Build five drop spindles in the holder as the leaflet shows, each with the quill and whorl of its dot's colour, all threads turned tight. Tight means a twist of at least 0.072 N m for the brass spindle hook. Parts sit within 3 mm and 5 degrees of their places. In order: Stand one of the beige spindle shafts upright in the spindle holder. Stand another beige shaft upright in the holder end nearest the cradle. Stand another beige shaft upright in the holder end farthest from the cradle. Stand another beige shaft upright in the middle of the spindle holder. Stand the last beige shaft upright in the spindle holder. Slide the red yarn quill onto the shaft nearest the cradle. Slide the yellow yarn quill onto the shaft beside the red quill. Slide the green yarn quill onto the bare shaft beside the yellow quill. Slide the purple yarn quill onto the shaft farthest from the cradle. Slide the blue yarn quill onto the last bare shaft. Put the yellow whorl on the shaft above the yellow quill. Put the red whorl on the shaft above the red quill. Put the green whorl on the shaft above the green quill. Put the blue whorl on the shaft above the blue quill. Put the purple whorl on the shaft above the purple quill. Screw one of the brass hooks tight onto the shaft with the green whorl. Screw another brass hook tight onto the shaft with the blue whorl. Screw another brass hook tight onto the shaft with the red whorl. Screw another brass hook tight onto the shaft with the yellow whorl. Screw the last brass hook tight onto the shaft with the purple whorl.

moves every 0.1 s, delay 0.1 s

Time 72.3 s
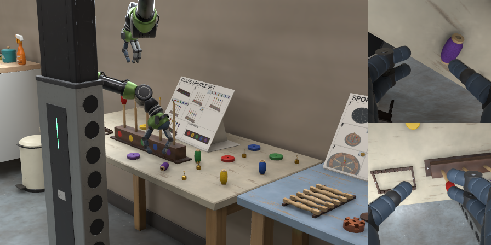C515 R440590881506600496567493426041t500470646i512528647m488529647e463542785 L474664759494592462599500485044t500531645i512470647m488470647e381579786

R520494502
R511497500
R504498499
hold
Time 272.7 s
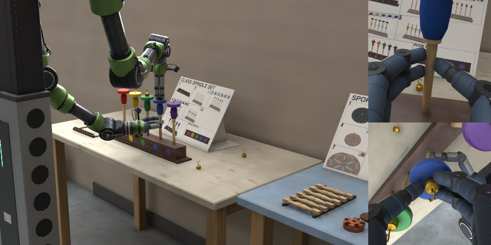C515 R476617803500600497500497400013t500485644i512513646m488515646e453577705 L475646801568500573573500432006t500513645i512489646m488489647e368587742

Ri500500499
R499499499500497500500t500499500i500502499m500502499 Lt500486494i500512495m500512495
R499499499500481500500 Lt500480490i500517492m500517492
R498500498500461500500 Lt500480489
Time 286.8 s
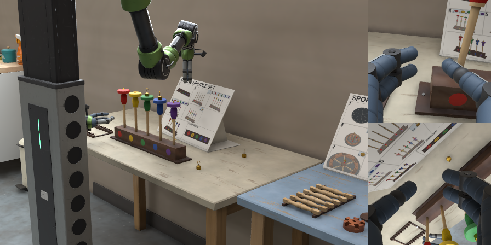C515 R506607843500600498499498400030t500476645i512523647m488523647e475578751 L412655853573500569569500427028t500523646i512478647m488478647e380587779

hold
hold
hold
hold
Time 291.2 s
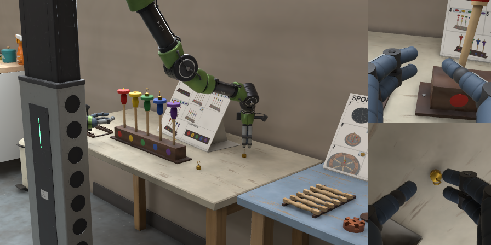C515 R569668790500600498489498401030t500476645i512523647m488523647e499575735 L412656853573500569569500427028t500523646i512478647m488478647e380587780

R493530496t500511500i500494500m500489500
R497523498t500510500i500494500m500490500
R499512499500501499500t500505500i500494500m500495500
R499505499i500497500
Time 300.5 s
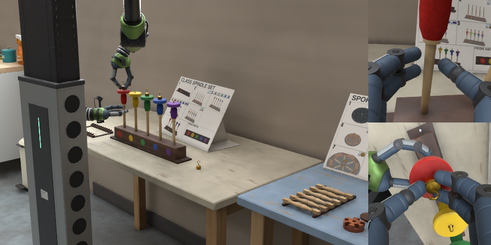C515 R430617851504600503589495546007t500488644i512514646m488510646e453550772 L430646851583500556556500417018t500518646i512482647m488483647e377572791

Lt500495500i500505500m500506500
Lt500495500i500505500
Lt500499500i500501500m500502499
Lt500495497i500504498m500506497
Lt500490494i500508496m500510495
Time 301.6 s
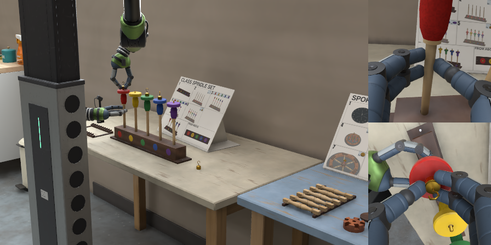C515 R430617851504600503589495546007t500488644i512514646m488510646e453550772 L430646851583500555555500417006t500512644i512488646m488488647e377572791

R500500500498532501500 L501499497500490500500
R500500500498547501500 L501499496500486500500
R500500500499553501500 L501499496500485500500
R500500500500557501500 L501499496500484500500
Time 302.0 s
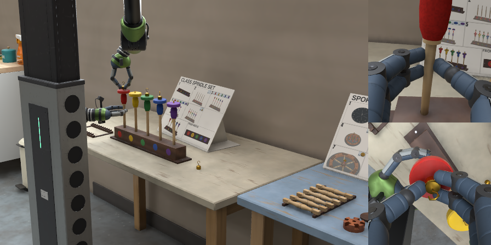C515 R430617852504600500599496510007t500488644i512514646m488510646e454552768 L430646851576500564564500424006t500512644i512488646m488488647e378572785

R501500500501558500500 L501499497500483500500
R501500501501558500500 L501499497500483500500
R501500501501558500500 L501499497500483500500
R501500501501555500500 L501499498500484500500
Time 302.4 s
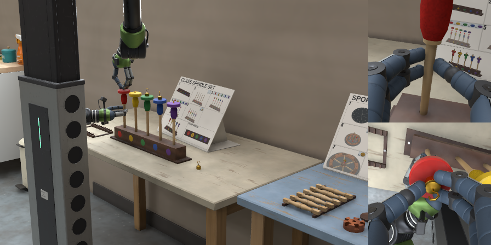C515 R431617852503600497583496445007t500488644i512513646m488510646e454559759 L431646851562500578578500438006t500512644i512488646m488488647e376571776

R501500500501550500500t500506498i500494498m500495498 L501499498500485500500
R500500500501536500500t500502499i500498499m500498499 L500500498500489500500
Rt500499500i500501500m500501500
R500500499501491500500t500498500i500502500m500502500 L499499499500502500500
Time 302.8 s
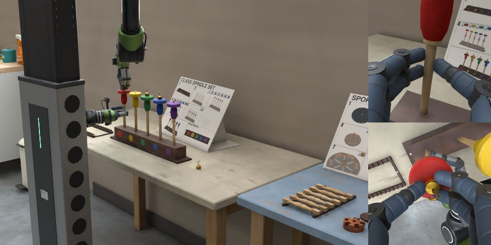C515 R431617852501600496543496410008t500487644i512514646m488511646e452562753 L431646850549500587587500451006t500512644i512488646m488488647e372570772

R500499498501465500500t500497500i500503500m500503500 L499499499501508500500
R500499498501444500500 L498499500501513500500
R499498498500433500500i500501500 L498499500500516500500
R498498498500429500500i500499500 L498500500500517500500
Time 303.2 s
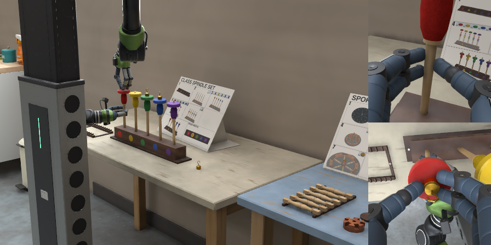C515 R431617852503600497575496435014t500484645i512517646m488514646e453561755 L430646850557500582582500443006t500512644i512488646m488488647e374571773

R498497498500427501500i500499500 L498500501500517500500
R499497498500427501500 L498500501500517500500
R499497497500427501500 L498499501500517500500
R500497497500431501500 L498499501500516500500
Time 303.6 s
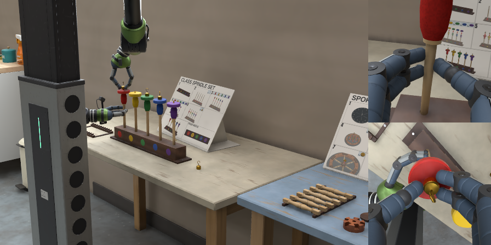C515 R431617852504600501599496516014t500484645i512516646m488514646e454554766 L430646851573500569569500427006t500512644i512488646m488488647e377572780

R500497497499437501500t500502501i500498501m500498501 L498499500500515500500
R500497497499455501500t500503501i500497501 L499499500500511500500
Rt500499500i500501500m500501500
R500498498500508500500t500502499i500499499m500499499 L500499498500498500500t500490496i500510496m500512495
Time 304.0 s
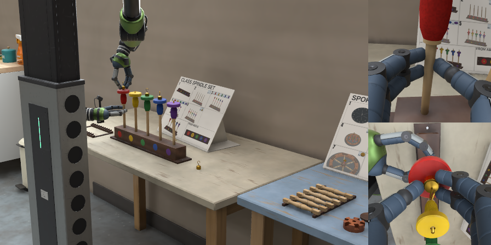C515 R430616851502600502567497575012t500485646i512515647m488513647e451544778 L430646851583500556556500417006t500512644i512488646m488488647e377572790

R500499499500534499500t500505497i500496498m500496498 L501499497500491500500
R500499499500556500500t500506498i500494499m500495499 L502499496500487500500
R500499500500566500500i500495499 L502499496500484500500
R500499500501571501500t500506499i500495499m500495499 L502499496500483500500
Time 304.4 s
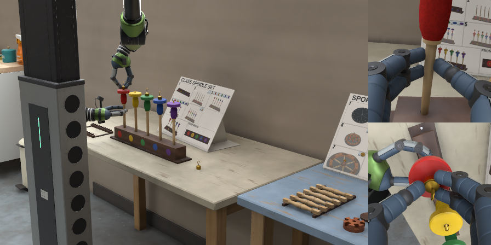C515 R431616852504600501591496542009t500487644i512514646m488512646e452548774 L430646851577500564564500423006t500512644i512488646m488488647e377572786

R499499500501573500500t500507498i500494498m500494498 L501499496500483500500
R499499500501573500500t500509497i500493498m500493498 L501499497500483500500
R500499500501572500500t500509496i500492497m500493497 L501499497500483500500
R500500500501569501500t500510496i500491497m500492497 L501499497500483500500
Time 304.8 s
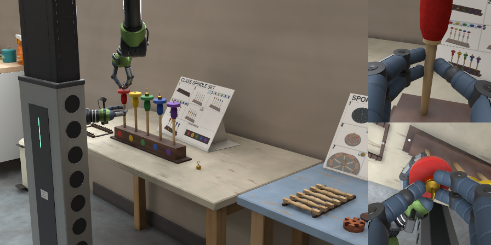C515 R431616852504600498591495458008t500487645i512513646m488511646e454558761 L430646851563500578578500437006t500512644i512488646m488489647e377571776

R501500500501563501500t500507497i500493498m500494498 L501500497500485500500
R500499500501546501500t500502499i500498499m500498499 L500500497500489500500
R500499500501524500500t500499500i500501500m500501500 L500500498
R499499499501493500500t500498500i500502500m500502500 L499499499500502500500
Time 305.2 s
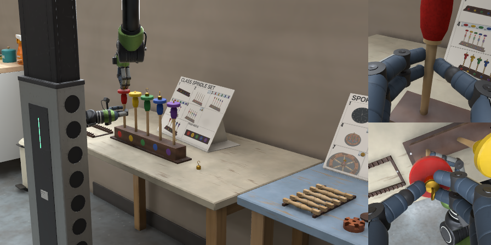C515 R431616852501600497543496410009t500487645i512513646m488512646e452562753 L430646850549500587587500451006t500512644i512488646m488489647e372570772

R499499498500465499500t500497500i500503500m500503500 L499499499501508500500
R499500497500444500500i500503500 L498499500501513500500
R499500497500433500500t500498500i500502500m500502500 L498499500500515500500
R499499497500429501500 L498500500500517500500
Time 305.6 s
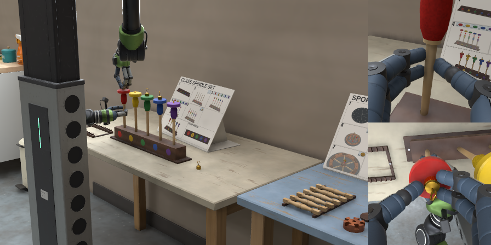C515 R431616852503600497575495435015t500484645i512517647m488515646e453561755 L430646850557499582582500443006t500512645i512488646m488489647e374571773

R499498498500427501500t500499500m500502500 L498500501500517500500
R499498497500427501500t500499500 L498500501500517500500
R499499497500427501500t500499501 L498499501500517500500
R500499497500431501500t500499501m500501500 L498499500500516500500
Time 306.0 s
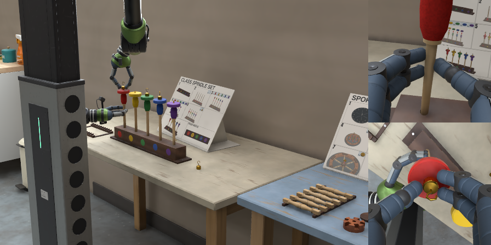C515 R431616852504600501599496516017t500483645i512517647m488516646e454554766 L430646851573500569569500427006t500512645i512489646m488489647e377572780

R500498497499437501500t500503500i500496500m500496500 L498499500500515500500
R500498497499455501500t500501500i500499500m500499500 L499499500500511500500
R500498497t500506498i500495499m500496499
R500499498500508500500t500511496i500492497m500492497 L501499498500498501500
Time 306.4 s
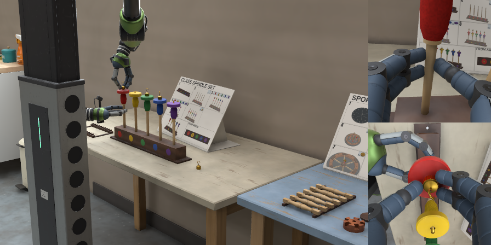C515 R430616851502600502567497575014t500484645i512515647m488515646e451544778 L430646851583500556556500417006t500512645i512489646m488489647e377572790

R500499499500534499500t500513494i500489496m500490496 L501499497500491501500
R500499499500556499500t500511495m500492497 L502499496500487500500
R500498500500567500500t500506498i500493497m500496499 L502499496500484500500
R499499500501571501500 L502499496500483500500
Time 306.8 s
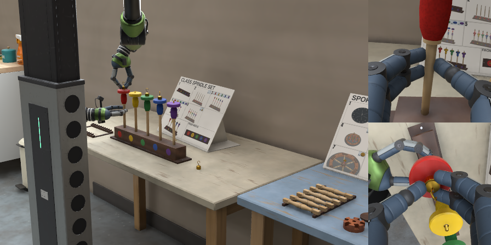C515 R431616851504600501591496542007t500488644i512513646m488511645e452548774 L430646851577500564564500423006t500512645i512489646m488489647e378572786

R499499501501572501500t500507498i500491497m500495499 L501499496500483500500
R499499500501573500500t500509497m500494498 L501499496500483500500
R500499500501573500500t500510496i500489496m500493497 L501499497500483500500
R500499500501569500500 L501500497500483500500
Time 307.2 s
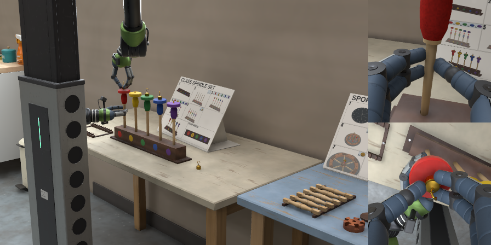C515 R431616852504600498591495458007t500488644i512514646m488511645e454557761 L430646851563500578578500437006t500512645i512489646m488489647e377571776

R501499500501562501500t500507497i500492497m500495498 L500500497500485500500
R500499500501545501500t500502499i500497499m500499500 L500500497500489500500
R500499500501527500500t500499500i500501500m500501500
R500499499501512500500t500498500i500503500m500502500 L500500498500497500500
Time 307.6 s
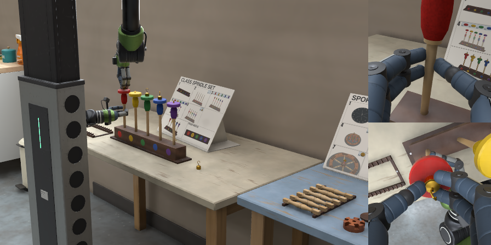C515 R431616852501600496544496410008t500487644i512514646m488511645e452562753 L430646850550500587587500450006t500512645i512489646m488489647e372570772

R500499499t500498500m500503500
hold
Ri500501500
hold
R500499498500497500500
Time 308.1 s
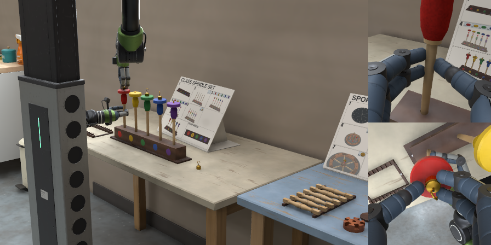C515 R431616853501600497538497407014t500485644i512517646m488515646e452562753 L430646850548500588588500452006t500512645i512489646m488489647e371570772

R500499498500481499500 L499499499500504500500
R499499498500461499500 L499499500501509500500
R499499498500443500500m500499500 L498499500501514500500
R499499497500434500500 L499499500500516500500
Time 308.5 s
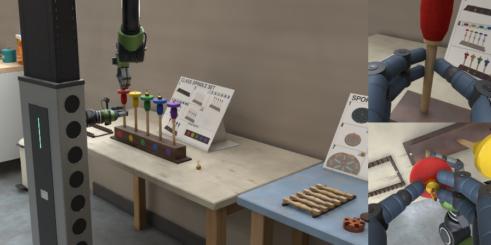C515 R431616852503600497555496416014t500485644i512517646m488515646e452562754 L430646850552500586586500448006t500512645i512489646m488489647e372570772

R499499497500429501500 L498500500499517500500
R499499497500427501500 L498500501500517500500
R499499497500427501500 L498499501500517500500
R500499497500427501500t500499500m500501500 L498499501500517500500
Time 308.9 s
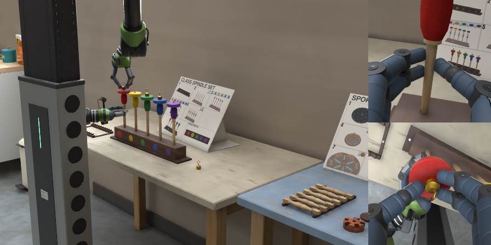C515 R431616852504600500598496483014t500485644i512517646m488514646e454556763 L430646851567500574574500433006t500512645i512489646m488489647e377571778

R500498497500431501500 L498499500500516500500
R500498497499437501500t500502501i500497500m500498501 L498499500500515500500
R500498497499455500500t500498501i500496500 L499499500500511500500
R500498497499476500500i500499501m500500501
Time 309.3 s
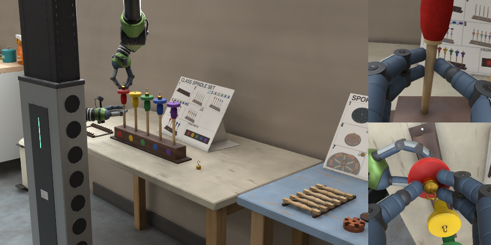C515 R431616851502600503579496561015t500484645i512516646m488515646e452547775 L430646851580500560560500420006t500513645i512489646m488489647e377572787

R500499498500507500500t500505498i500496499m500497499 L500499498500498500500
R500499498500534500500t500511496i500493497m500493497 L501499497500491500500
R500500499500556500500t500515495i500489496m500490496 L502499496500487500500
R500499500500567500500t500508498i500494498m500495498 L502499496500484500500
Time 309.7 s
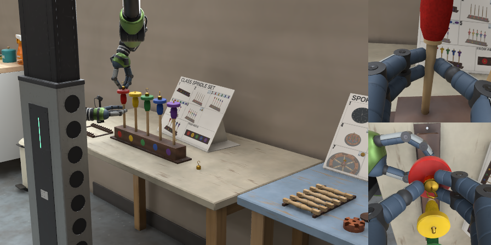C515 R430616851502600502575497566009t500486644i512513646m488512646e452546776 L430646851581500559559500419006t500512645i512489646m488489647e377572788

R499499500501572500500i500493497m500495498 L502499496500483500500
R499499500501573500500t500508497i500492497m500494498 L501499496500483500500
R499499500501573500500t500509496i500491497m500493498 L501499497501483500500
R500499500501572501500t500510495m500492497 L501499497501483500500
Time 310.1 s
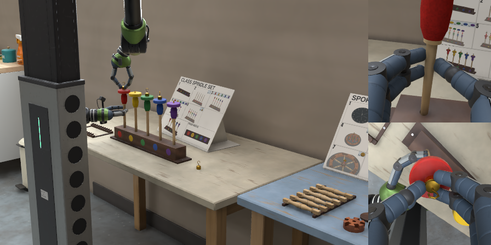C515 R431616852504600500599496489008t500488645i512513646m488511646e454556764 L430646851569500573573500431006t500512645i512489646m488489647e377571778

R501499500501569501500 L501500497500483500500
R501499500501563501500t500507497i500493497m500494497 L501500497500485500500
R500499500501545500500t500502499i500497499m500498499 L500500498500489500500
R500499500501524500500t500499500i500501500m500501500
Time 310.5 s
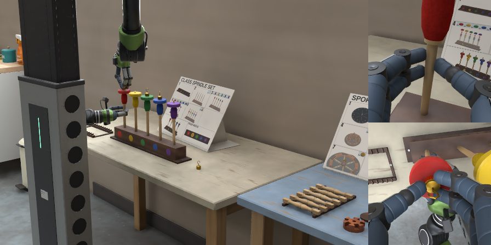C515 R431616852502600497559496419007t500488644i512513646m488511646e453561754 L431646850553500585585500447006t500513645i512489646m488489647e373571772

R499499499501492500500t500498500i500502500m500502500 L499499499500502500500
R499499498500466500500t500497500i500503500m500503500 L499499499500508500500
R499499497500444500500t500498500 L499499500500513500500
R499499497500434500500 L499500500500515500500
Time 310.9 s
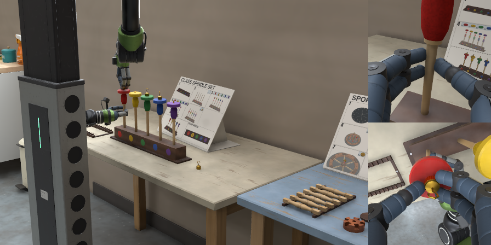C515 R431616852502600497555496416012t500485644i512515646m488514646e452562754 L430646851552500585585500448006t500513645i512489646m488489646e373571772

R499499497500429501500m500502500 L498500500500517500500
R499499498500427501500m500501500 L498500500500517500500
R499499498500427501500t500499500m500502500 L497499500500517500500
R499499497500427501500t500498501 L498499501500517500500
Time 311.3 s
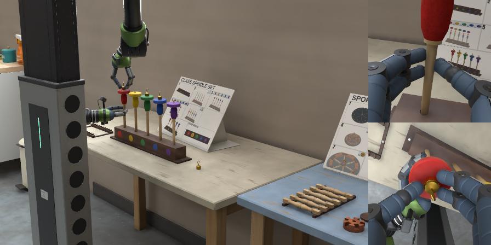C515 R431616852504600499598496483015t500484644i512517646m488516646e454557763 L430646851567500574574500433006t500513645i512489646m488489646e377571778

R500498497500431501500 L498499501500516500500
R500498496499437501500t500502501i500496500m500497501 L498499501500515500500
R500498497499454501500t500504500 L499499500500511500500
Rt500504500i500496500m500496500
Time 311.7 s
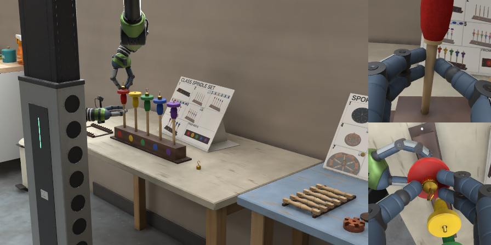C515 R431616851503600503579496561017t500483645i512516646m488516646e452547775 L430646851580500560560500420006t500513645i512489646m488489646e377572788

R500499498500508500500t500503499i500498499m500498499 L501499498500498500500
R500499498500535499500t500506497i500495498m500496498 L501499497500492500500
R500499499500556499500t500504498i500496498m500498499 L502499496500487500500
R500499500500566500500t500505499i500495499m500496499 L502499496500484500500
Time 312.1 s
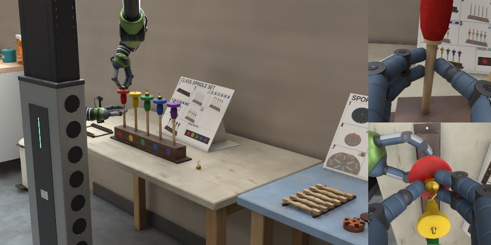C515 R431617851503600502575497566010t500486645i512514646m488513646e452546776 L430646851581500558558500419006t500513645i512489646m488489646e377572788

R499499500501571501500t500506498i500494498m500495498 L502499496500483500500
R499499500501573501500t500507498i500493498m500494498 L501499496500483500500
R499499500501573500500t500508497m500493498 L501499497500483500500
R500499500501572500500t500509496i500492497m500492497 L501499497500483500500
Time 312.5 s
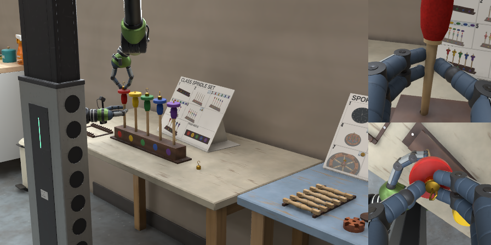C515 R431617852504600499599496490008t500487645i512513646m488512646e454556764 L430646851569500573573500431006t500513645i512489646m488489646e377571778

R500499500501569500500t500510496i500491497 L501499497500483500500
R501499500501563501500t500508497i500493498m500494498 L501500497500485500500
R500499501501546501500t500502499i500498499m500498499 L500500498500489500500
R500499500501527500500t500499500i500501500m500501500 L500501498500494500500
